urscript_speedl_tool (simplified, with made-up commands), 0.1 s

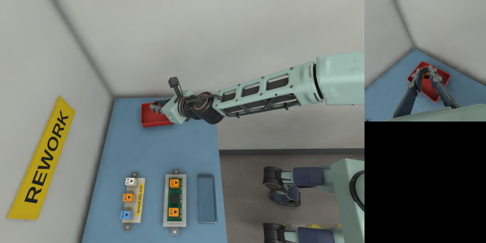R -126 576 406, -62 61 49, 62 0 78, 20. Base. Camera 669, -5 87 50, 100 5 0

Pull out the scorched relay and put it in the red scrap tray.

speedl(in_tool([-0.071, 0.000, 0.054, -0.01, -0.04, -0.01]), a=5)
rq_move(235)
set_base([0.000, 0.000, 0.00])
